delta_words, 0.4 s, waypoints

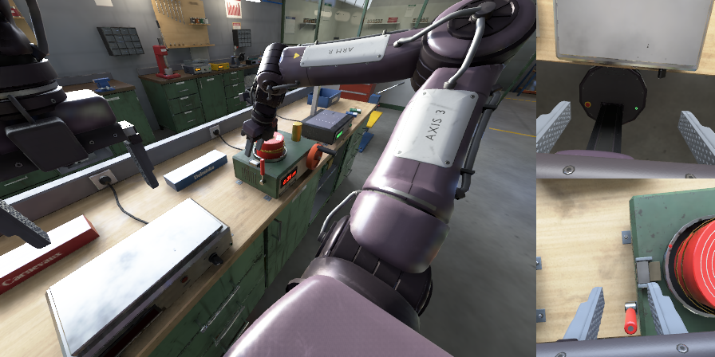R -50 311 537, -27 94 21, 61 0 79, 44. L -212 169 157, 0 100 0, 61 0 79, 110. Camera 517, 0 63 77, 100 0 0

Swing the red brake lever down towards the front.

R down 33 near 1 close 40 L right 0 tipaway 0
